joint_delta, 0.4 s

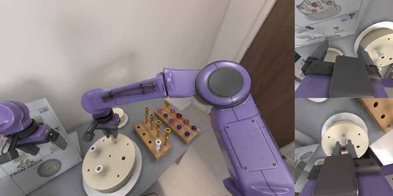R joints 134 -2 63 89 -18 -84 111, 408 89 173, 0 0 -100, -27 -96 0, 24. L joints 158 78 36 122 -35 -116 78, 399 338 172, 0 0 -100, 0 -100 0, 94. Torso joints 585. Base. Camera 133 -18 592, 76 -16 -63, -21 -98 0

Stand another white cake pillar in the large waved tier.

R470489480518454554495476 L499499500499500500499500
